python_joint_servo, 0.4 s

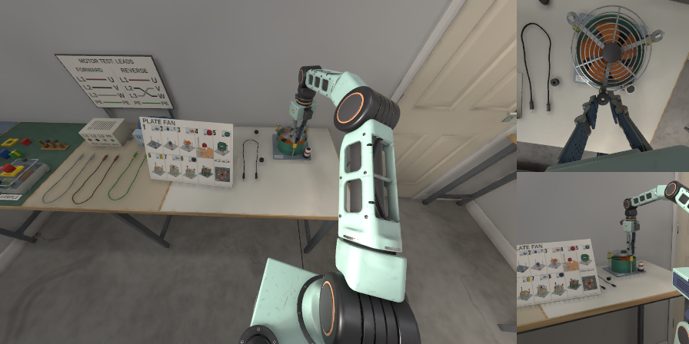R joints -5 62 28 49 -25 76 165, 669 178 153, -2 -1 -100, 66 -75 -1, 25. Torso joints 442. Base. Camera -9 158 710, 59 19 -79, 30 -95 0
arm.servo_j([-0.080, 1.077, 0.486, 0.852, -0.438, 1.318, 2.876])
arm.gripper.move(0.025)
torso.move(0.442)
base.move(0.000, 0.000, 0.000)

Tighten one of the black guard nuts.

arm.servo_j([-0.074, 1.076, 0.500, 0.861, -0.454, 1.307, 2.772])
arm.gripper.move(0.035)
